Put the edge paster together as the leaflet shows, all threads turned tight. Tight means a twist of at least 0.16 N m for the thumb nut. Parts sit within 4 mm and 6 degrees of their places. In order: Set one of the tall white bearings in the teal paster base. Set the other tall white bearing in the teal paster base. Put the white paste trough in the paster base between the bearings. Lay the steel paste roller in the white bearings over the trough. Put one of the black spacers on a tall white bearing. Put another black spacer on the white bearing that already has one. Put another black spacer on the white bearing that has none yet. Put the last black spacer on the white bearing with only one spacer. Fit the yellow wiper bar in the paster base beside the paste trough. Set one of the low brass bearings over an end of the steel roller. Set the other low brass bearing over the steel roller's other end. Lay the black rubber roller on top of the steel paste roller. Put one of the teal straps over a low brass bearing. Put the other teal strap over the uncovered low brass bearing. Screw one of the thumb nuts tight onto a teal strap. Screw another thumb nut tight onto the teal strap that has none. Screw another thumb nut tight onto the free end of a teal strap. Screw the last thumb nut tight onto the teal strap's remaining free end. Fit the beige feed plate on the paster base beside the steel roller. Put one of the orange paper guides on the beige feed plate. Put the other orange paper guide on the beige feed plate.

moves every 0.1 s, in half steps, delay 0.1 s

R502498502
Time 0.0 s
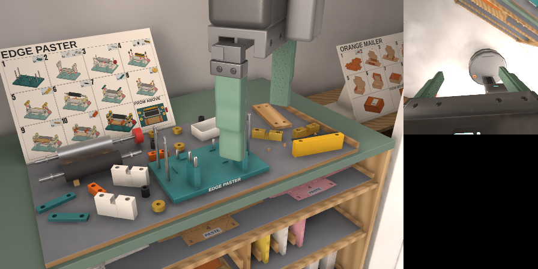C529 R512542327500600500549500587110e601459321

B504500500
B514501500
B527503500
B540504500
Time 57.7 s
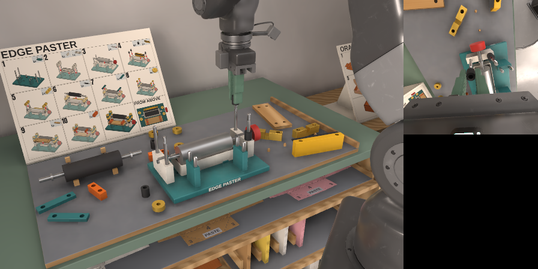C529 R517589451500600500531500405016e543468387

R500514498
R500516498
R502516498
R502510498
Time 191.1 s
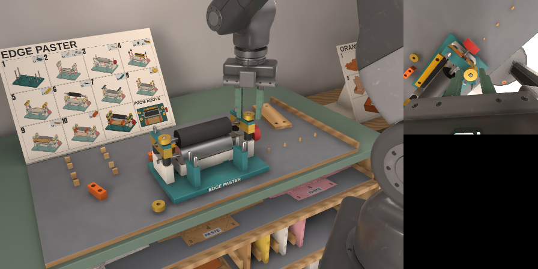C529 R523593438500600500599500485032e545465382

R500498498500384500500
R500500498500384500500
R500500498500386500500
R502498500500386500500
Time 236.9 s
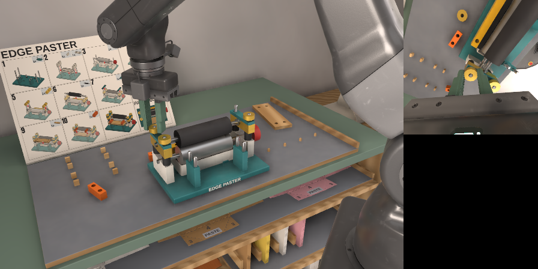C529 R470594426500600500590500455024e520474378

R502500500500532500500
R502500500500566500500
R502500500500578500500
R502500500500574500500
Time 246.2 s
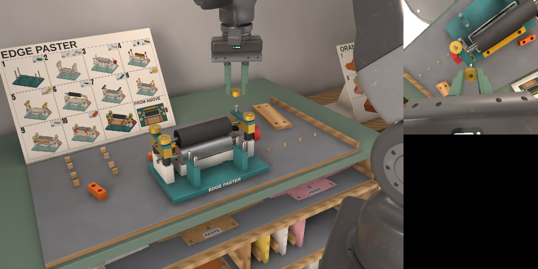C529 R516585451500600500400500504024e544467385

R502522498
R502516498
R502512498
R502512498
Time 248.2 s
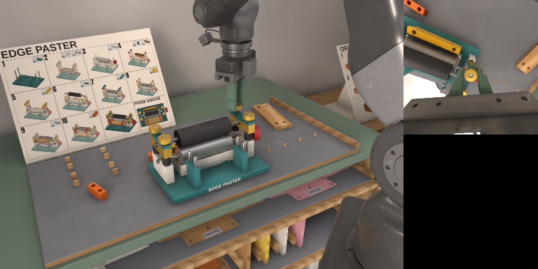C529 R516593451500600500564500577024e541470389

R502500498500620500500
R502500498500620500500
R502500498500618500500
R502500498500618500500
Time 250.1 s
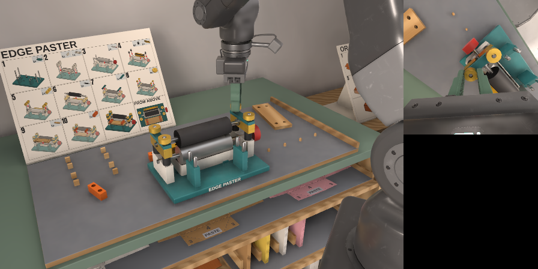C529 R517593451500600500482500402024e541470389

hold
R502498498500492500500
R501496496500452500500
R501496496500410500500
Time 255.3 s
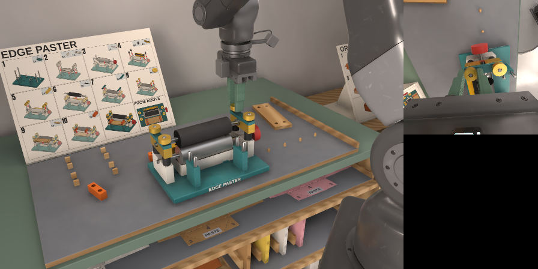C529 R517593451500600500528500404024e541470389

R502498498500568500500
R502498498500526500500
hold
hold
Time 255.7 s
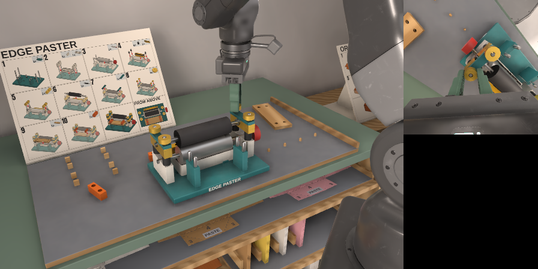C529 R517593451500600500476500403024e541470389

R502498498500498500510
R502498498500500500508
hold
hold
R500498498500492500500
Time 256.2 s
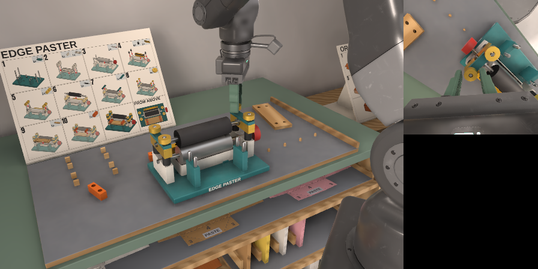C529 R517593451500600500475500403032e541470389

R500498498500452502500
R502498498500408502500
R502498498500388500500
R502498498502386500500
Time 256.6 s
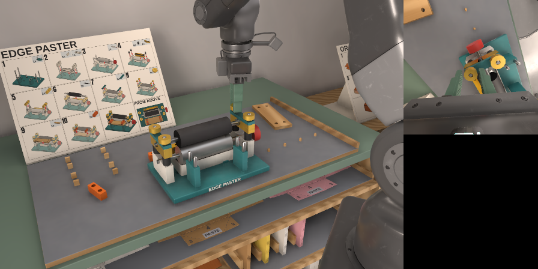C529 R517593451500600500520500402032e541470389

R500500498502386500500
R502498498500384500500
R500498498500384500500
R502498498500386500500
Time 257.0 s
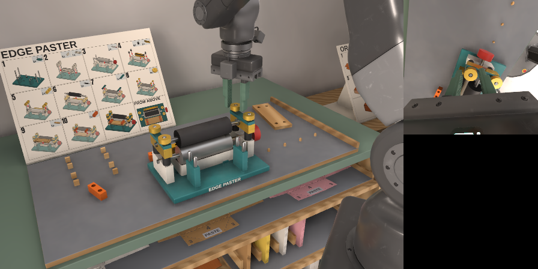C529 R517593451500600500587500451032e541470389

R502500498500386500500
R502500498500384500500
R500498498500384500500
R500498498502384500500
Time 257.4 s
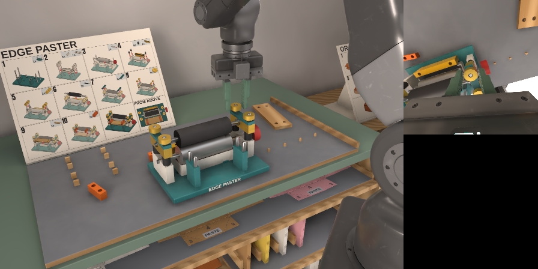C529 R517593451499600500594501534032e541470389

R502498498502384500500
R502498498500386500500
R502498498500386500500
R502500498502384500500
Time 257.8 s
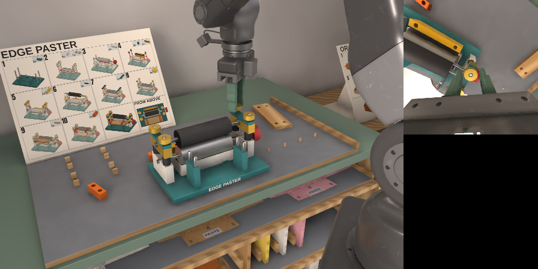C529 R517593451499600500537501593032e541470389

R502498498502384500500
R500498498500384500500
R500498498500386500500
R502500498500386500500
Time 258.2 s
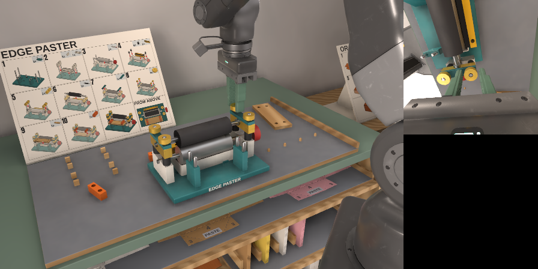C529 R516593451500600500453500588032e541470389

R502498498502384500500
R502498500502392500486
R500498498500432500500
hold
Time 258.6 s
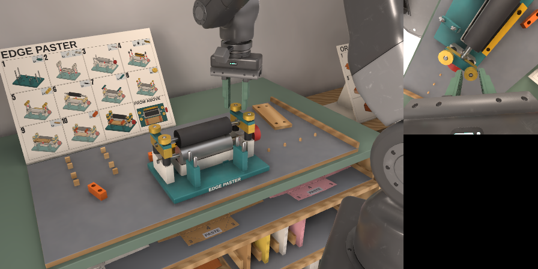C529 R517593451500600500406500535032e541470389

hold
R502498498500500500500
hold
R502498498500508500500
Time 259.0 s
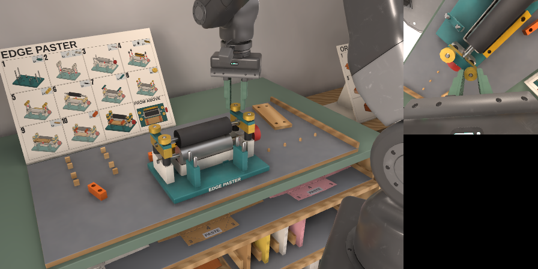C529 R517593451500600500403500524024e541470389

R502498498500548500500
R502498498500592500500
R502498498500612500500
R502498498500616500500
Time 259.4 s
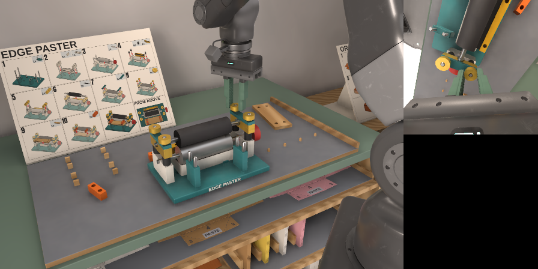C529 R517593451500600500424500564024e541470389

R502498498500618500500
R502498498500618500500
R502498498500616500500
R502498498500616500500
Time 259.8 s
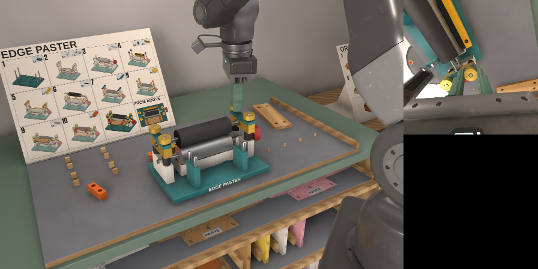C529 R517593451500600500500500600024e541470389

R502498498500618500500
R502498498500618500500
R502498498500618500500
R502498498500616500500
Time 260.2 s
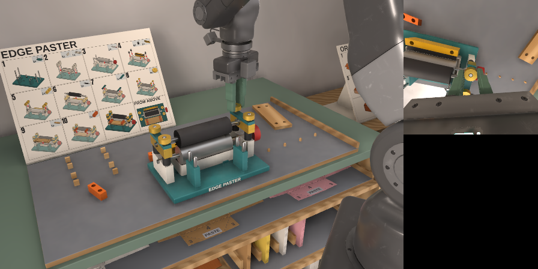C529 R517593451500600500576500565024e541470389

R502498498500616500500
R502498498500618500500
R502498498500618500500
R502498498500616500500
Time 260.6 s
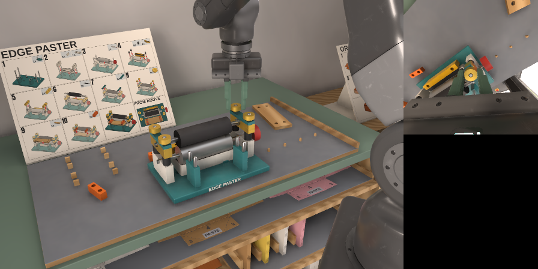C529 R517593451500600500599500483024e541470389

R502498498500616500500
R502498498500618500500
R502498498500618500500
R502498498500618500500
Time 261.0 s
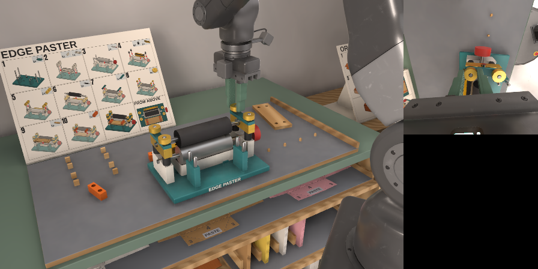C529 R517593451500600500551500414024e541470389

R502498498500616500500
R502498498500608500500
R502498498500570500500
hold
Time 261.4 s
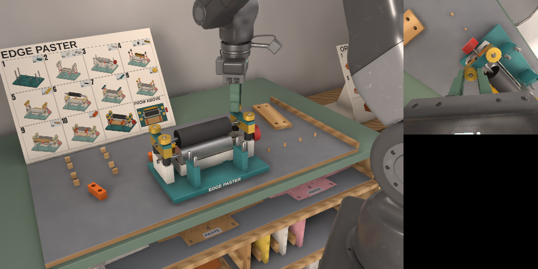C529 R517593451500600500474500404024e541470390

hold
hold
R502498498500500500510
R502498498500500500508
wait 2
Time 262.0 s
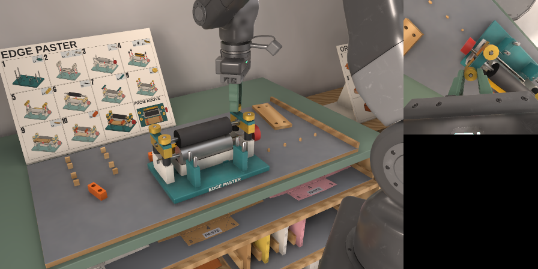C529 R517593451500600500469500405027e541470390

hold
hold
R500500498500474500500
R500500498500430500500
R500498498500398502500
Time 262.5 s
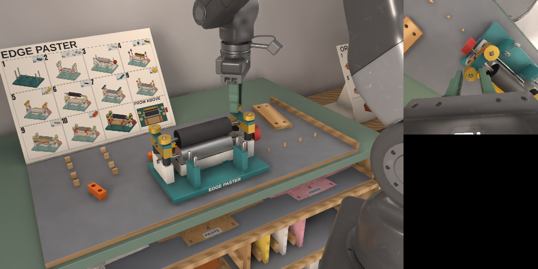C529 R517594451500600500476500403032e541470390

R502498498500386502500
R502498498500384500500
R502498498502384500500
R500498498502384500500
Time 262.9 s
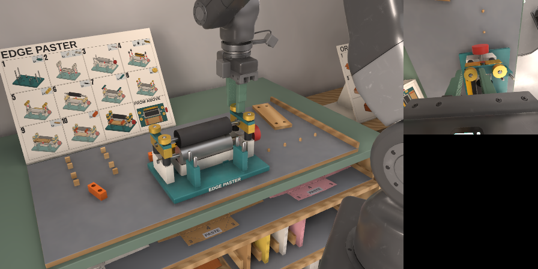C529 R517593451500600500553500415032e541470390

R502498498500386500500
R502500498500386500500
R502500498500384500500
R500498498500384500500
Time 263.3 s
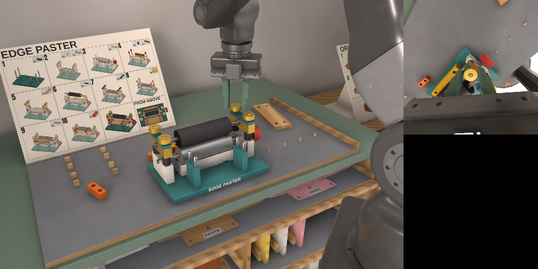C529 R517594451500600500599500484032e541470389

R500498498500384500500
R502498498500386500500
R502498498502386500500
R502498498502384500500
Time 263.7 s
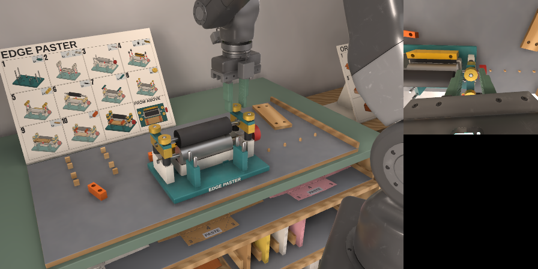C529 R516594451499600500583501556032e541470390

R502500498500384500500
R502500498500384500500
R500498498500386500500
R500498498502386500500
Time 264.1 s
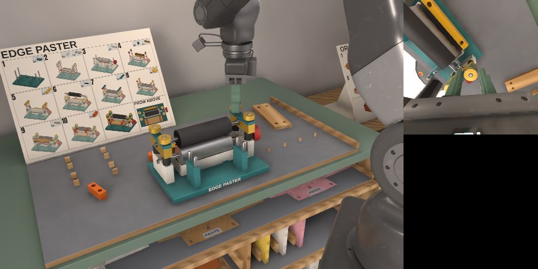C529 R517594451500600500501500600032e541470390

R502498498502384500500
R502498498500384500500
R502498498500384500500
R500500500500410500486
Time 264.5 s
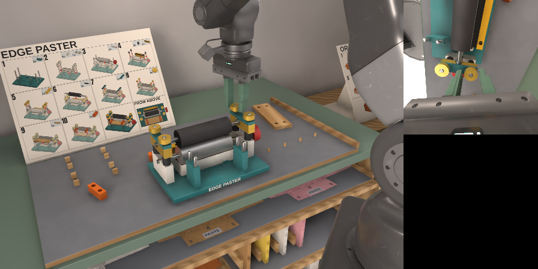C529 R517593451500600500425500566032e541470390

R500498498500456500500
hold
R502498498
hold
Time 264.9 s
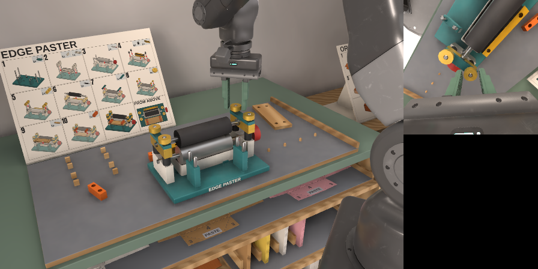C529 R516593451500600499405500531027e541470390

hold
R502500498500526500500
R502500498500568500500
R502500498500600500500
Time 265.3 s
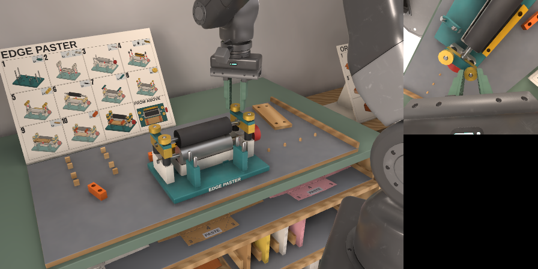C529 R517593451500600499407500538024e541470390

R502500498500610500500
R502500498500610500500
R502500498500610500500
R502500498500612500500
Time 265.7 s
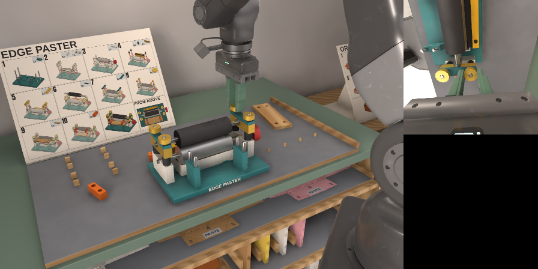C529 R516594451500600500460500592024e541470390

R502500498500612500500
R502500498500610500500
R502500498500610500500
R502500498500612500500
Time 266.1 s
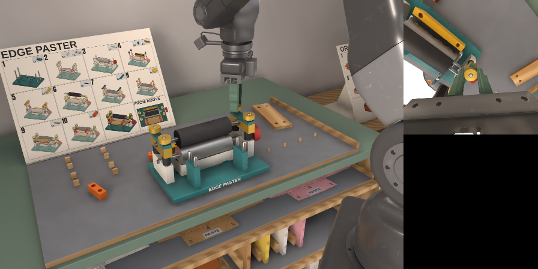C529 R516594451499600500540500592024e541470390

R502500498500612500500
R502500498500610500500
R502500498500610500500
R502500498500612500500
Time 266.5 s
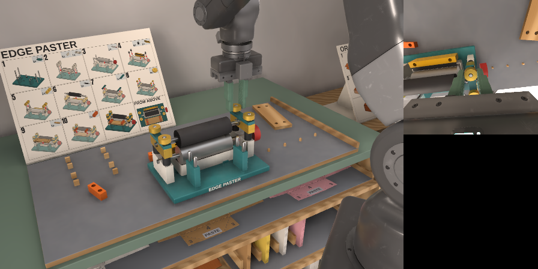C529 R517594451500600500591500542024e541470389

R502500498500612500500
R502500498500610500500
R502500498500610500500
R502500498500612500500
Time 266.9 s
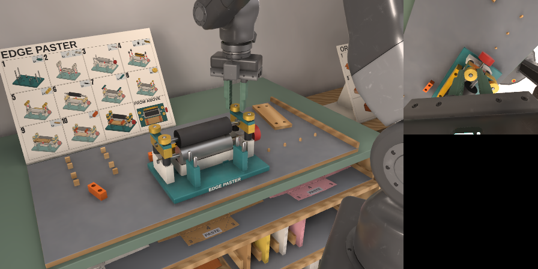C529 R517594451500600501588500453024e541470389

R502500498500612500500
R502500498500612500500
R502500498500610500500
R502500498500600502500
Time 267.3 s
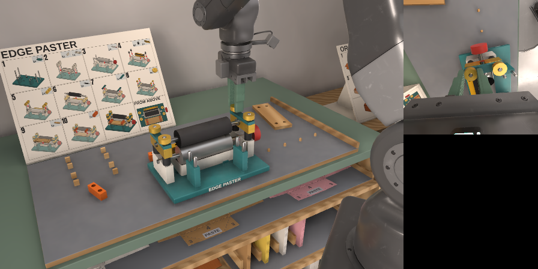C529 R517594451500600500525500403024e541470390

R500500498500584502500
R500498498500560500504
hold
R502498498500508500500
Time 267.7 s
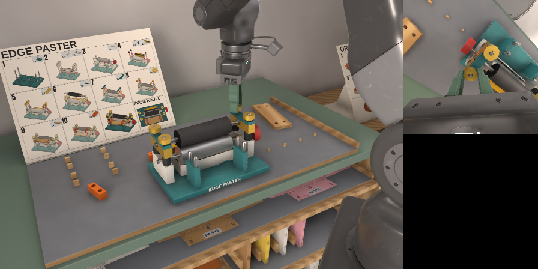C529 R517594451500600500469500405026e541470390

hold
hold
hold
hold
R502498498500500500510
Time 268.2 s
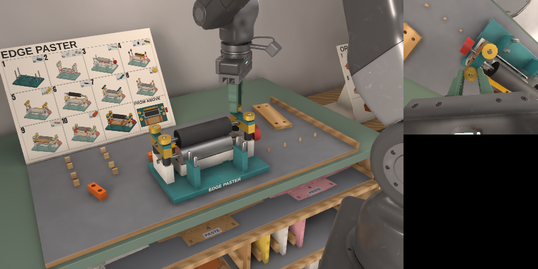C529 R517594451500600500463500407026e541470390

R502498498500500500507
hold
hold
hold
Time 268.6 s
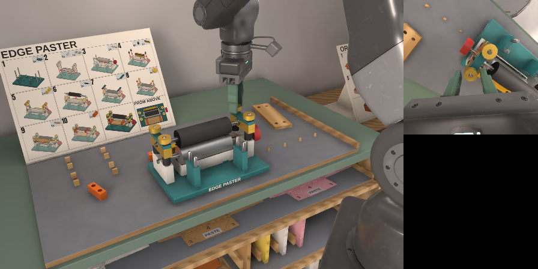C529 R517594451500600500463500407036e541470390

hold
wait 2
R502484500
R505468503500494500500
R514464517500474502500
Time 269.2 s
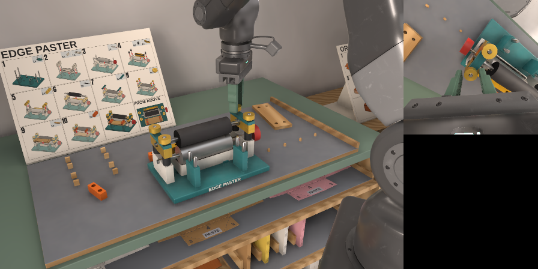C529 R517593451500600500463500407033e541469389

R521472532500454502508
R528484543500440502500
R533494546500434502518
R535500548500434502500
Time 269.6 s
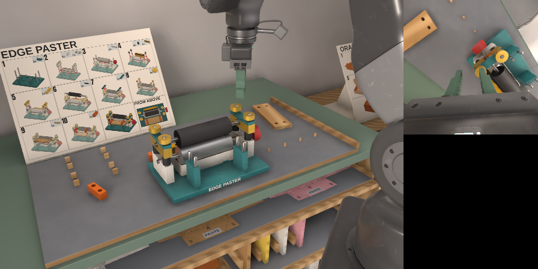C529 R520587456499600500486500401033e544469390

R533506546502432502510
R533510546502432502500
R533516546502432502507
R533522548502432502500
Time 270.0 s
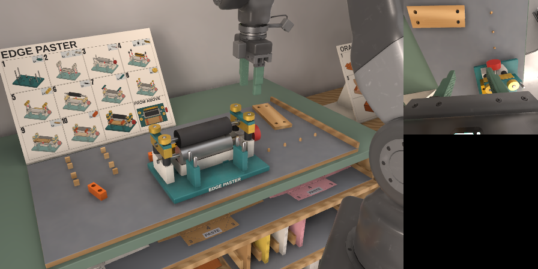C529 R527588467498600500535500406061e546472397

R533526546503432503500
R533530546503432503500
R533536546502432502500
R533542546502432502500
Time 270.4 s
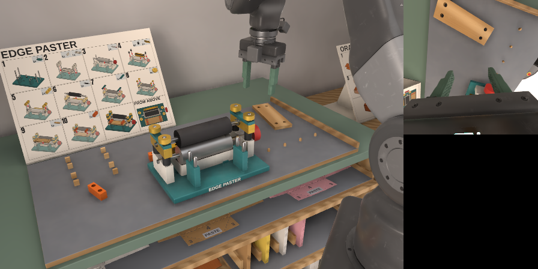C529 R535594479496600499580503440068e548478407

R533546546503432503500
R533548546505432503500
R533550546505434503500
R527546541505440503500
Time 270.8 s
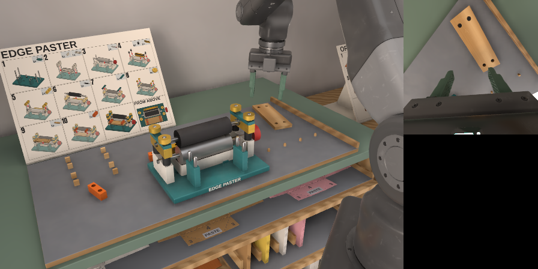C529 R541603488494600498598505480068e550486419

R524540534504450501500
R517530523502464502500
R511520512502478502500
R505508505
